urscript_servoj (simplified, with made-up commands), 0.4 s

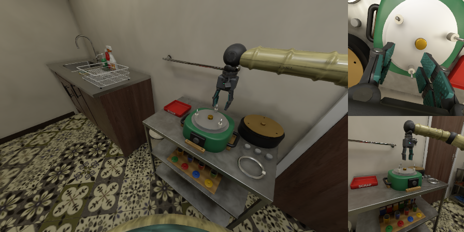R joints 122 43 73 104 114 91 -93, 702 -163 211, 0 -1 -100, 50 87 -1, 51. Torso joints 466. Camera 136 12 530, 79 11 -60, 14 -99 0
servoj([2.1369, 0.7478, 1.2808, 1.8139, 1.9884, 1.5871, -1.6150])
rq_move(138)
set_torso([0.466])

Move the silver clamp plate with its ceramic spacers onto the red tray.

servoj([2.1212, 0.6888, 1.2791, 1.8215, 1.9911, 1.5476, -1.5499])
